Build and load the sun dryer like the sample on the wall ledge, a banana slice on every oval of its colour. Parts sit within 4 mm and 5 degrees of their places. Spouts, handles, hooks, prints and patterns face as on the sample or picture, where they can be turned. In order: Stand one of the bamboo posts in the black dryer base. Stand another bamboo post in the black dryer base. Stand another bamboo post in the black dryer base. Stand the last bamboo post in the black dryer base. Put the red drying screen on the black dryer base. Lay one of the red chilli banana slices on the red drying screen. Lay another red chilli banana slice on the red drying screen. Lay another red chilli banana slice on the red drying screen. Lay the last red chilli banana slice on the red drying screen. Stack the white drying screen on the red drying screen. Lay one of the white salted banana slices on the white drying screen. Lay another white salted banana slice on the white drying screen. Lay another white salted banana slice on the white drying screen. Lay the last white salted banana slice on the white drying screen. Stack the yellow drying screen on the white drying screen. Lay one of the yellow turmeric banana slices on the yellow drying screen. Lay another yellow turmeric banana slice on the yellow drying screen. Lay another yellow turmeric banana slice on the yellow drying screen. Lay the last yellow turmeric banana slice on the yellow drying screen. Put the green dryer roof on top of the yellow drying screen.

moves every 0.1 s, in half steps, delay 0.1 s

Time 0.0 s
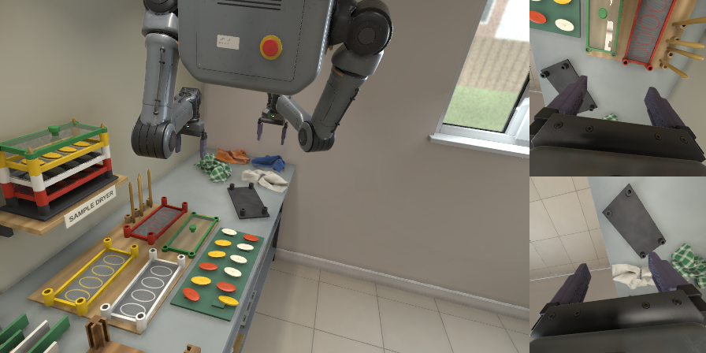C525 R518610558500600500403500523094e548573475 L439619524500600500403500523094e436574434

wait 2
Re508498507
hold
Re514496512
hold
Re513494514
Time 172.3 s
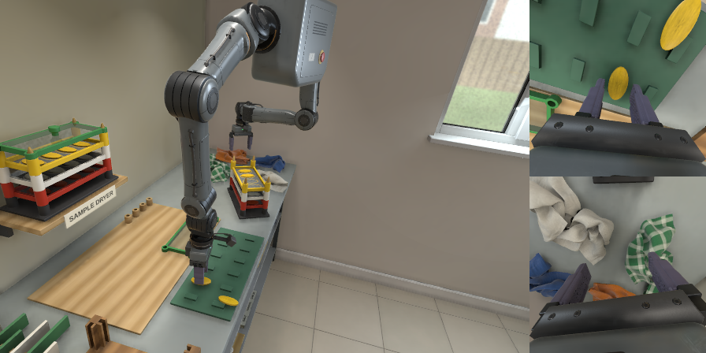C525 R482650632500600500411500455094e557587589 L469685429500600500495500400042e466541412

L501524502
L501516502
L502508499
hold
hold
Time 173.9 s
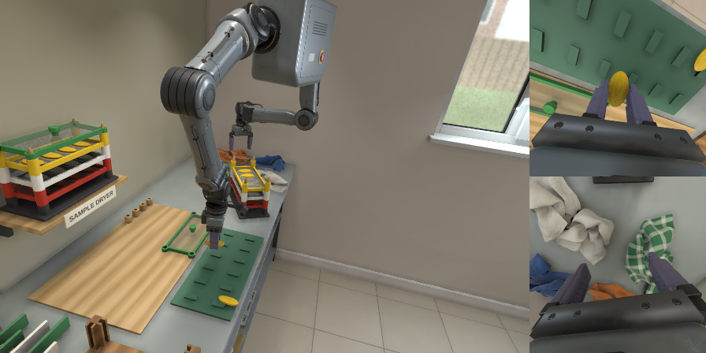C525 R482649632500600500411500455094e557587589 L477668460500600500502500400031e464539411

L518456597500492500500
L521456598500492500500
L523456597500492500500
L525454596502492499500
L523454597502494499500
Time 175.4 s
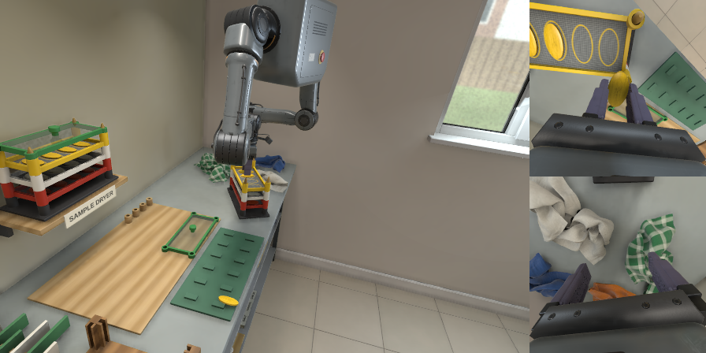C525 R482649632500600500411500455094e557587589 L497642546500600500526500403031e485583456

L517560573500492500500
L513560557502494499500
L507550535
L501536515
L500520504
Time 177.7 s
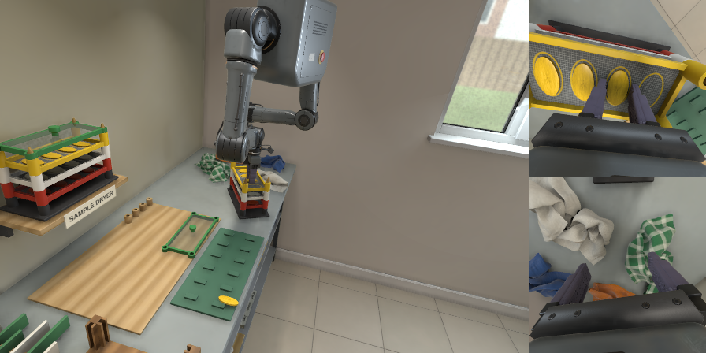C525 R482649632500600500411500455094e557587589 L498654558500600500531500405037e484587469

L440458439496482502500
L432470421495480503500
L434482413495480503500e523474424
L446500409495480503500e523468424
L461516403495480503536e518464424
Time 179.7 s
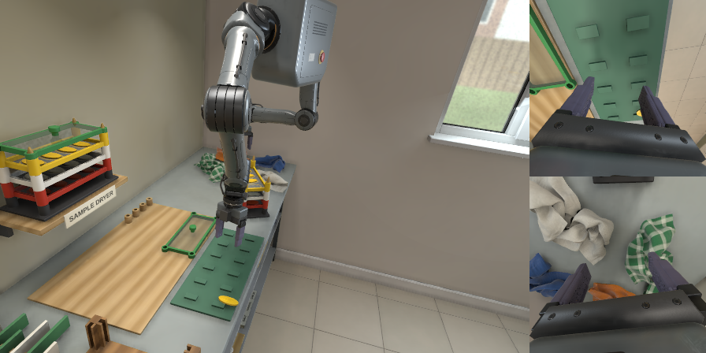C525 R482649632500600500411500455094e557587589 L487671453495599484587496450073e485542409

L514530397497482506500
L515530398496482505500e504490495
L517530397497480504500
L515528406497482504500
L514524417497484504500
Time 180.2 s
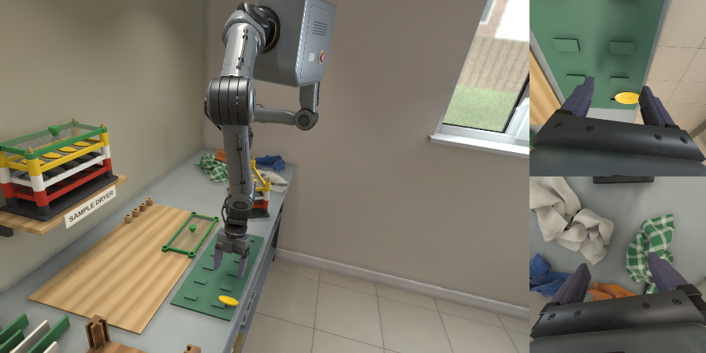C525 R482649632500600500411500455094e557587589 L491679424494598480594499467073e488539408

L508522443497490504500
L505520468499496503500
L503514489
L501504497
hold
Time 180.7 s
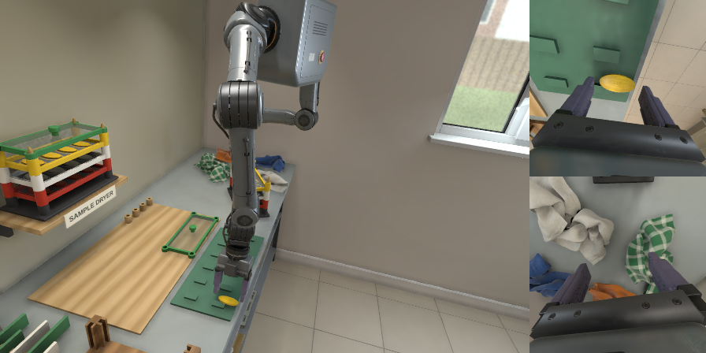C525 R482649632500600500411500455094e557587589 L493684413493597479596501473073e492542409

hold
L499512498496496497500
L498524496495492496500
L496524497
L498516496499498498488
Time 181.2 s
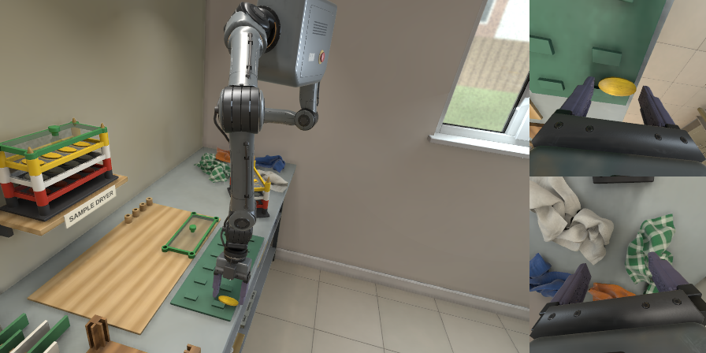C525 R482649632500600500411500455094e557587589 L493688412495597476597499476073e493545411

L499508498
hold
L500502500
hold
hold
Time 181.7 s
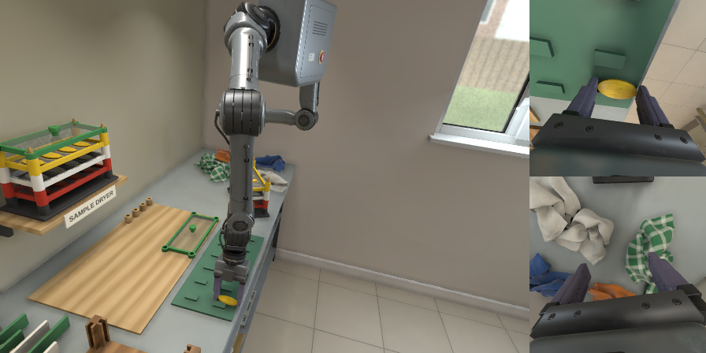C525 R482650632500600500411500455094e557587589 L492689412495597476597499477062e493546412

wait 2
L504488498
L504476498
L499476498
L498484501e489486492
L501492502e489494497
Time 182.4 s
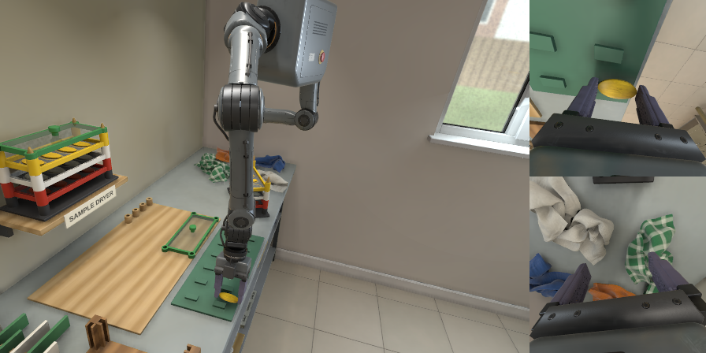C525 R482650632500600500411500455094e557587589 L493685412496597476597499477061e491542409

hold
hold
hold
L502476517500498500500
L502452538502496499500
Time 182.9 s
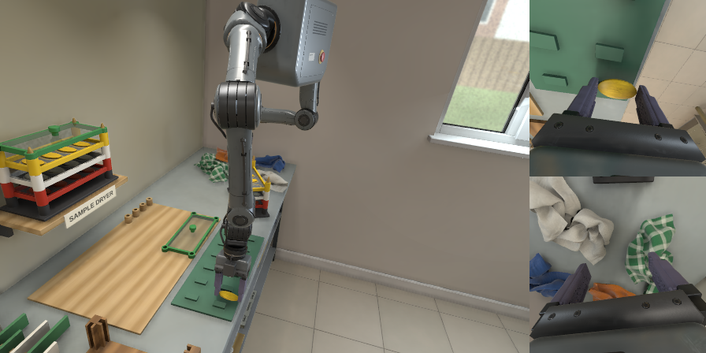C525 R482649632500600500411500455094e557587589 L493680415496597476597498478061e490540409

L503450564503494501500
L507460592504492503500
L510464606505490502500e504500500
L508462607505488502500e510504501
L506462604506488503500e516510505
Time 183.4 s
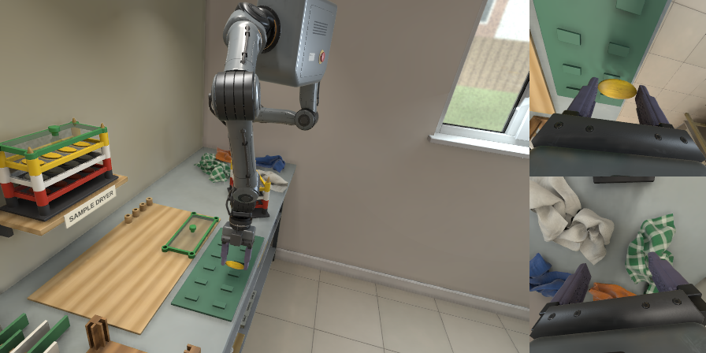C525 R481649632500600500411500455094e557587589 L495669441497598480599501487061e490536407

L512466605505490502500e521518509
L509466604505490502500e526526513
L505464606505488502500e527530517
L504462605505488502500e526538522
L496462607505490502500e522546529
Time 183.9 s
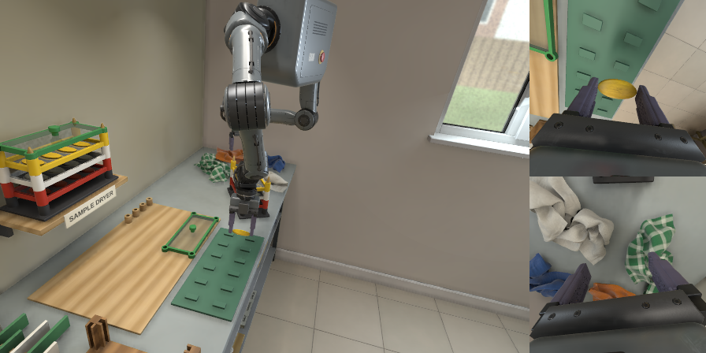C525 R482650632500600500411500455094e557587589 L497659467497599485600503497061e497544411

L491464605504490500500e514552534
L484464604506490499500e499558539
L476464602506490499500
L470464600505490502500
L470468591504490503500
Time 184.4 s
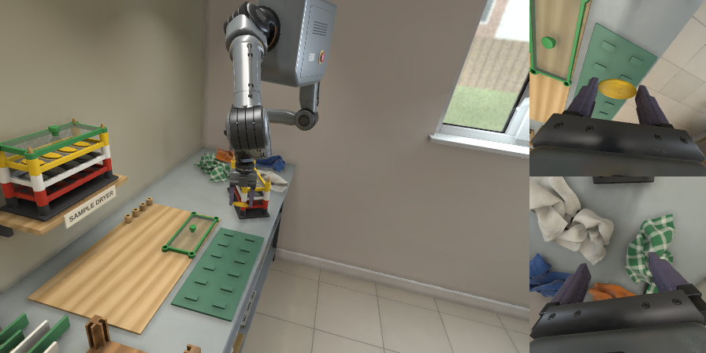C525 R482650632500600500411500455094e557587589 L491648498498600490600503507061e491561423

L469472578503490501500
L471472577504492500500e406548574
L470468587504490500500e411540580
L469468599504488500500
L478476605504488500500
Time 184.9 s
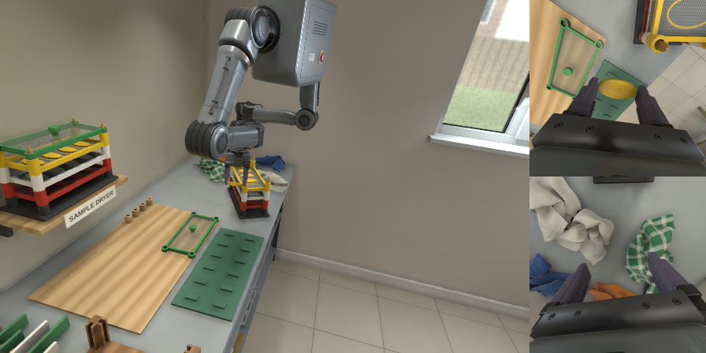C525 R481649632500600500411500455094e557587589 L483641520498600494599503516061e466575444

L503488603504490500500
L537496594506490499500
L565506578506488499500
L582524558505488497500
L577544542505490497500e559526550
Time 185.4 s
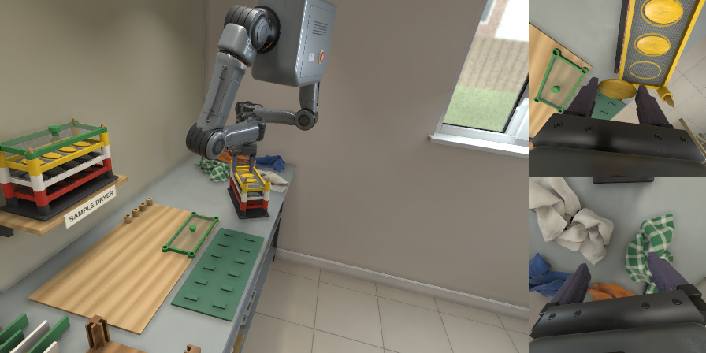C525 R482649632500600500411500455094e557587589 L497643544500600498596500528061e467584466

L560564527504492500500e600522525
L535568515e630512496
L517554502e616500483
L505536497e578496485
L497516499e536498492
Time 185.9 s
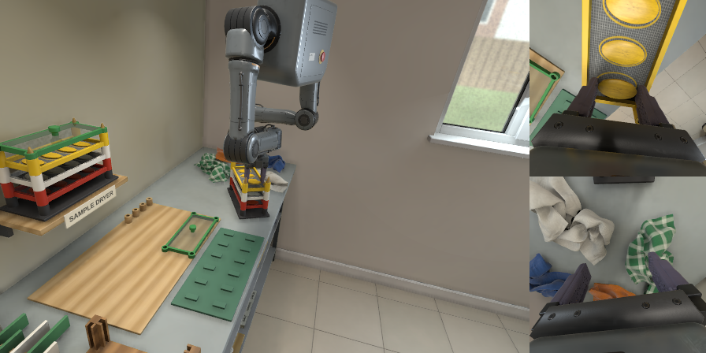C525 R482650632500600500411500455094e557587589 L504657547500600500595500530061e494586468

Le509500495
hold
L500500500
L500502500500498500500
L499508498
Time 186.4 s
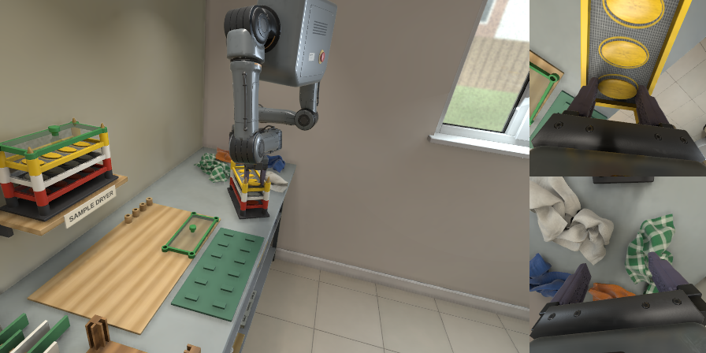C525 R482649632500600500411500455094e557587589 L504657547500600500595500531061e496586468

L501514497500496500500
L502512499
L500506500500500500508
hold
hold
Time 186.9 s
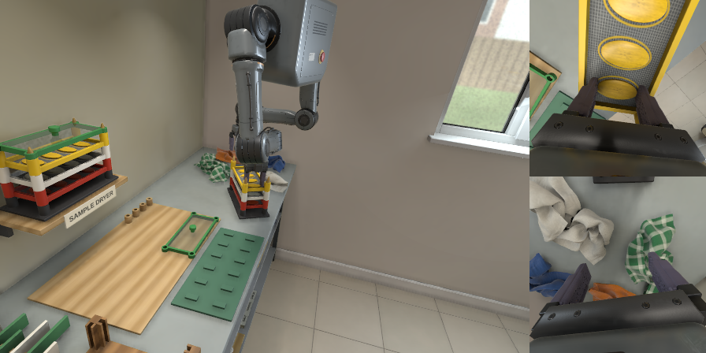C525 R482649632500600500411500455094e557587589 L504660547500600500595500532061e499585467

hold
hold
hold
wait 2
L498472501
L493448504
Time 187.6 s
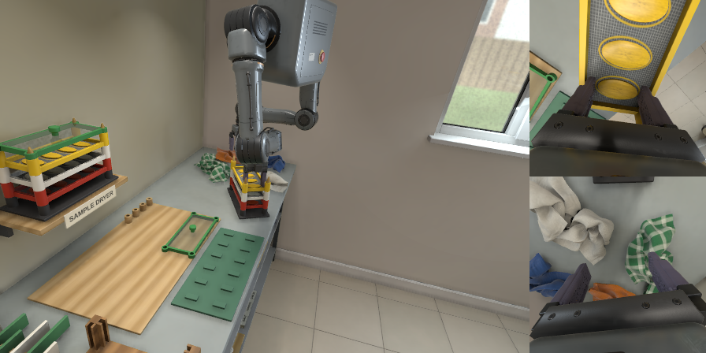C525 R482650632500600500411500455094e557587589 L504659546500600500595500532069e496586468

L468450513500510500500
L443466522499522498500
L424488528499530498500
L410506524500532500474
L409516499500532500500
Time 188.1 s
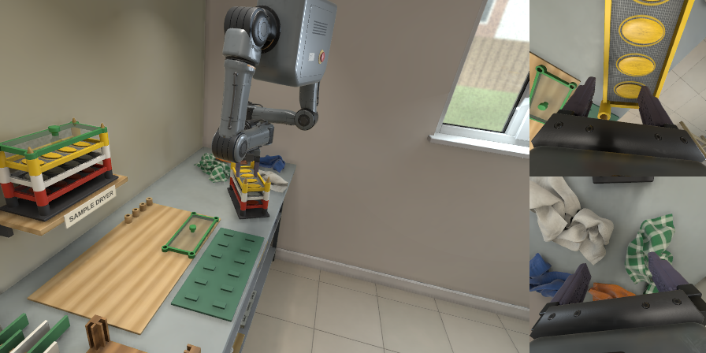C525 R482649632500600500411500455094e557587589 L490650552500600500599500515069e485587471

L411520473500532500500
L427524444500532500500
L441528425501532502500
L452532417501532502500
L459534415501532502500e584472470
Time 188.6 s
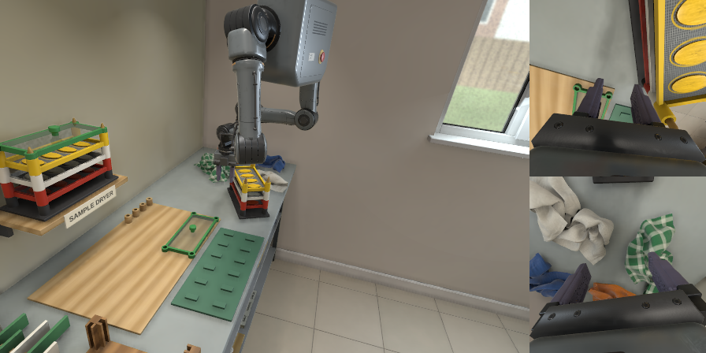C525 R482649632500600500411500455094e557587589 L469656539501600500599499485043e506583462

L460534415501532502500
L459536411501532502500
L461536412501530502500
L465536410498528501500
L464536408498530501500
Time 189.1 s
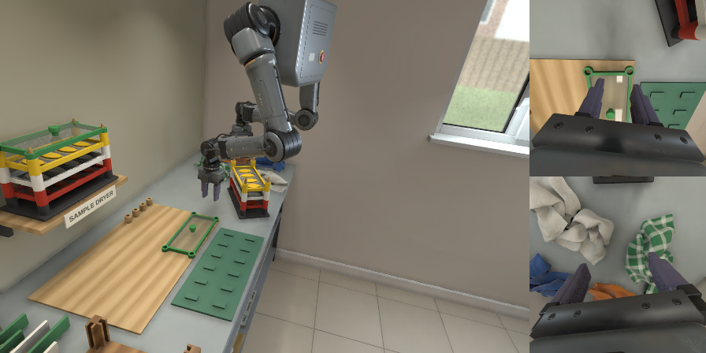C525 R482649632500600500411500455094e557587589 L459666515501600500590500456043e524577463

L466534412500530500500
L470532420500528500500e500502509
L472528431500524500500
L477520449500518500500
L486512471500512500500
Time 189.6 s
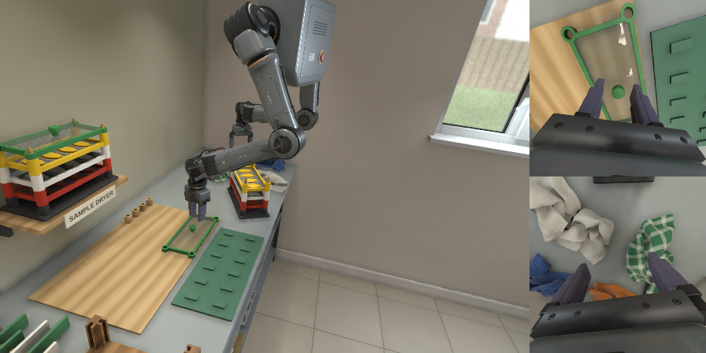C525 R482650632500600500411500455094e557587589 L450675493501600500575499434043e525577467

L493506488
L497502495
hold
hold
L501518502501500502500
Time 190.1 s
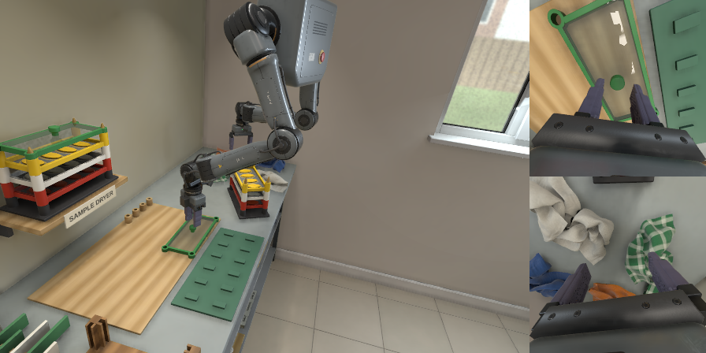C525 R482650632500600500411500455094e557587589 L449676491501600500573499431043e524578467

L501534502
L500534500
L498526501
L498514501
hold
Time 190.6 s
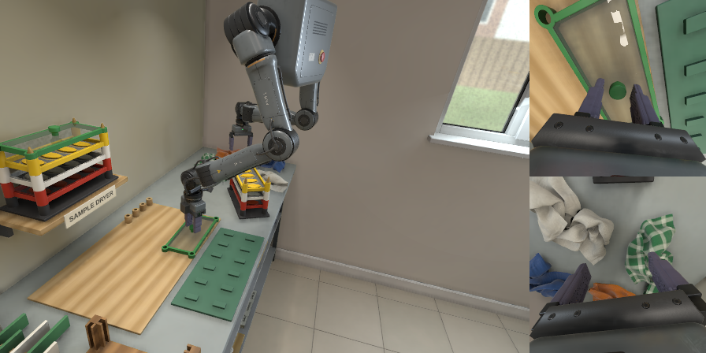C525 R482649632500600500411500455094e557587589 L449684491500600500573500431043e521579467

hold
L502500499498500501460
L500500500498500501460
L500500500500500500460
L500500500500500500460
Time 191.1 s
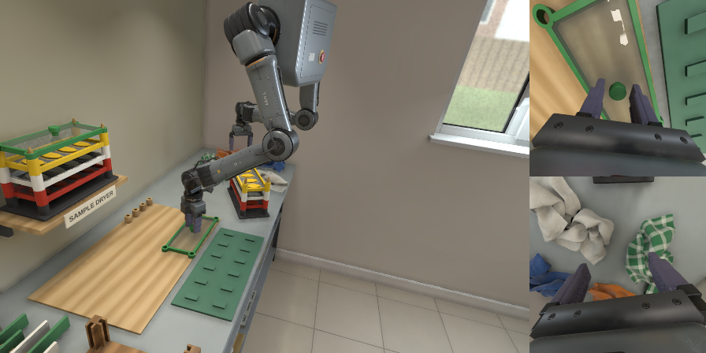C525 R482650632500600500411500455094e557587589 L449684491500600500573500431027e520579466

hold
hold
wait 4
L501472502
L501440506
L508424523500496500500e534482495
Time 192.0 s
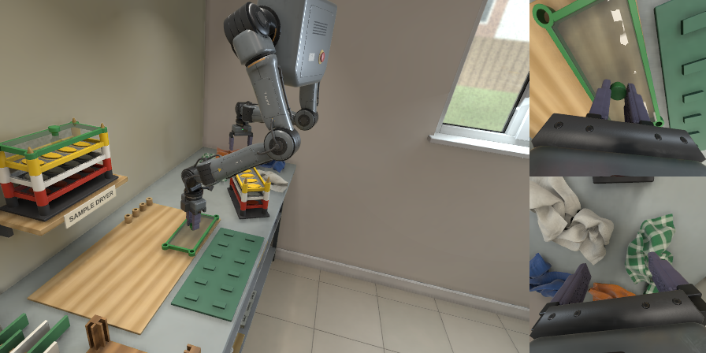C525 R482650632500600500411500455094e557587589 L449675492499600499573500432025e524577466

L516420546500492500500e530482488
L525428566500488500500e516484475
L529436578500486500500e494490460
L530440581502486499500e469498446
L531440583502486499500e444506444
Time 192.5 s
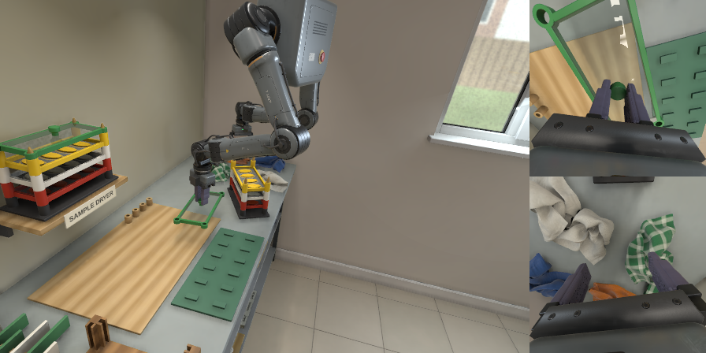C525 R482650632500600500411500455094e557587589 L457656511499600500581500441025e524574456

L531440583500486500500
L532442585500486500500
L533442582502486499500
L537442580502486499500
L541442580502486499500
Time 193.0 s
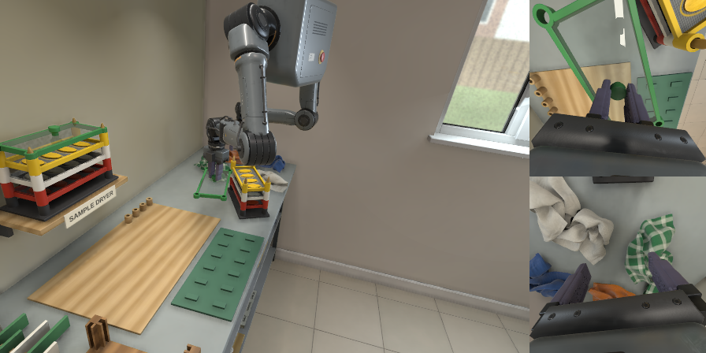C525 R482650632500600500411500455094e557587589 L466642532499600500588501452025e497579448

L544446576500488500500
L555462577500486500500
L565480578500484500500
L574492578502484499500
L577498574504484498500
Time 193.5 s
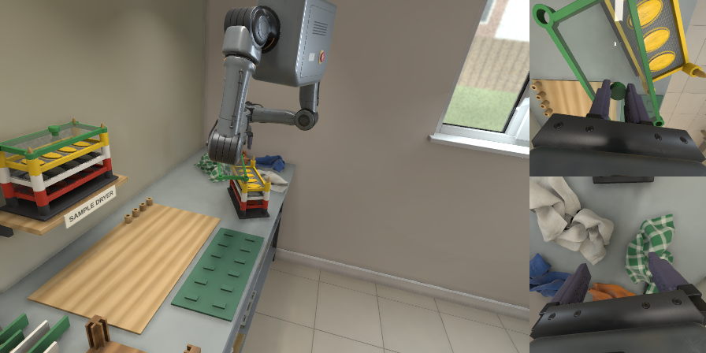C525 R482649632500600500411500455094e557587589 L482633552499600500594501465025e478585463

L572502566502484499500
L564506554502486499500
L547506540502492499500
L531506524502496499500
L513504511500498500500
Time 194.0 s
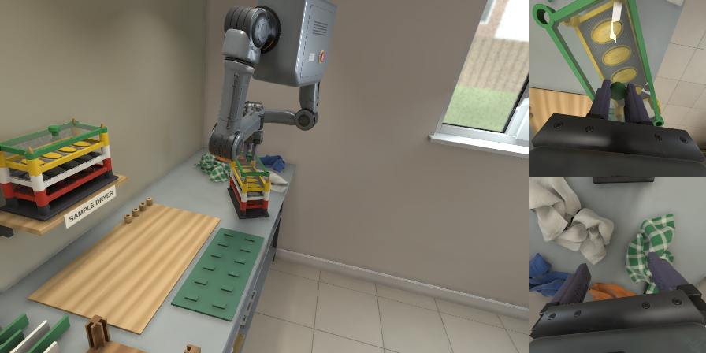C525 R482649632500600500411500455094e557587589 L497635565499600501597501476025e478587478

hold
L500498500
L500498500
L500500500
L498510501501500497500
L496522502
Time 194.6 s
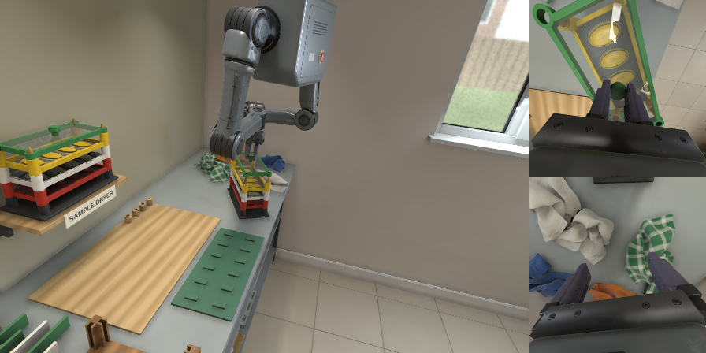C525 R482649632500600500411500455094e557587589 L498637566501600501597499476025e480588478

L498528501501500497500
L500528500
L500524500
L500520500501500502519
L498510501
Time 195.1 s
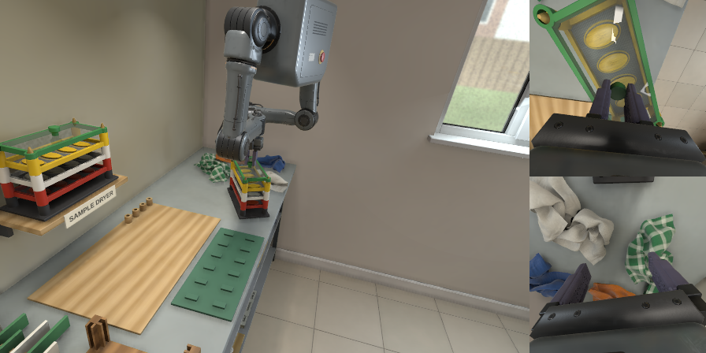C525 R482650632500600500411500455094e557587589 L498643566501600501597499476025e483588477

L498502501500500500500
hold
hold
hold
hold
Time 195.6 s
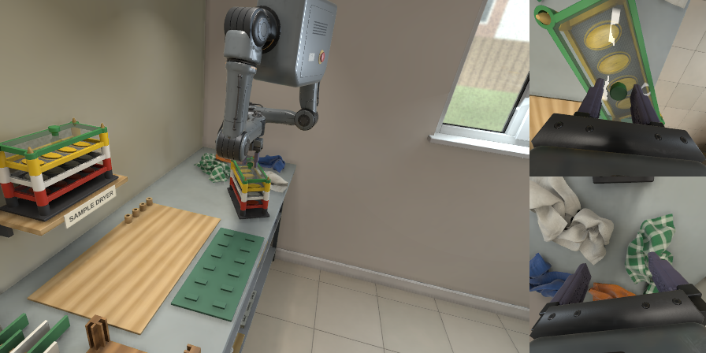C525 R482650632500600500411500455094e557587589 L497643566501600501597499476044e483588477

hold
L496472493
L491448480
L474456448
L462476418
L457490400
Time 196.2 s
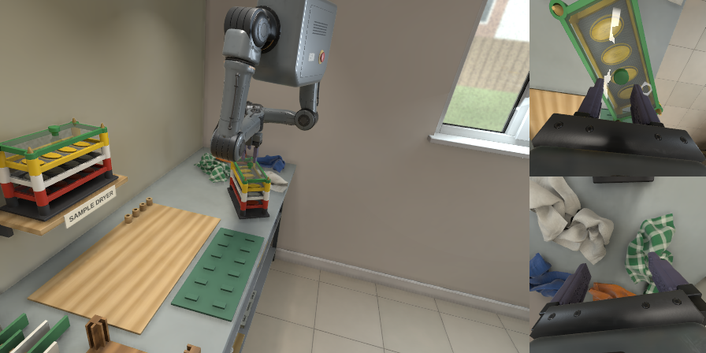C525 R482649632500600500411500455094e557587589 L492634555501600501597499476044e478586467

L457496400
L456498401
L455498404e533456402
L459498411
L465498423
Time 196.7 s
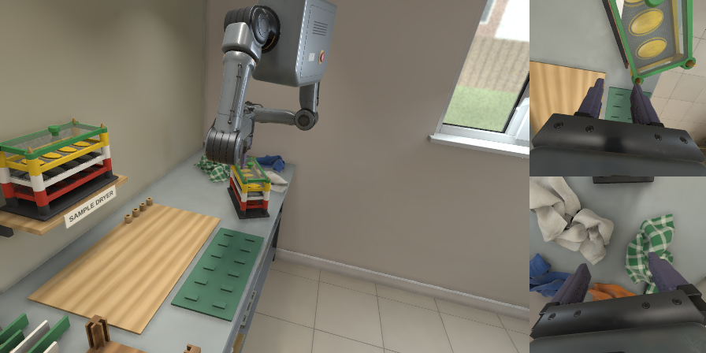C525 R482649632500600500411500455094e557587589 L481633531502600501597499476044e485575439

L474500444
L482502462
L490502482
hold
hold
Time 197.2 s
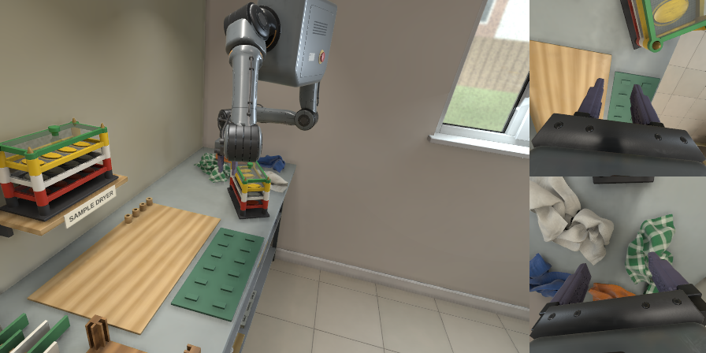C525 R482650632500600500411500455094e557587589 L476633519501600501597499476044e493570433

hold
hold
L500500500
hold
hold
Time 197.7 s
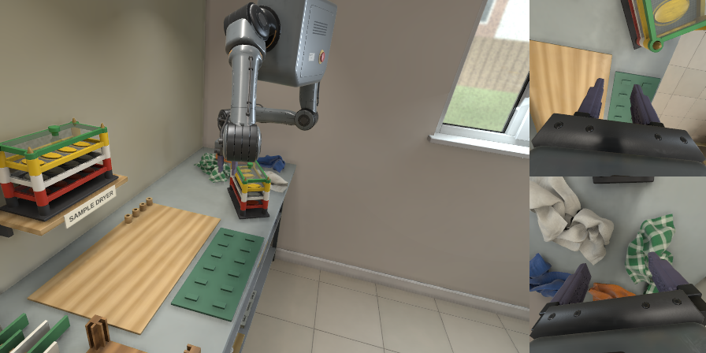C525 R482650632500600500411500455094e557587589 L476633519501600501597499476044e492570433

hold
hold
hold
hold
hold
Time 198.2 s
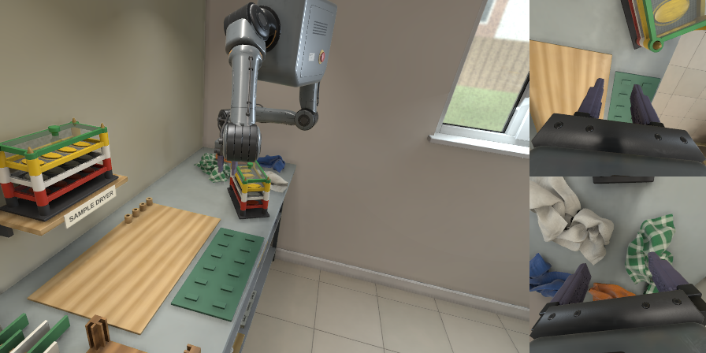C525 R482650632500600500411500455094e557587589 L476633519501600501597499476044e492570433

done
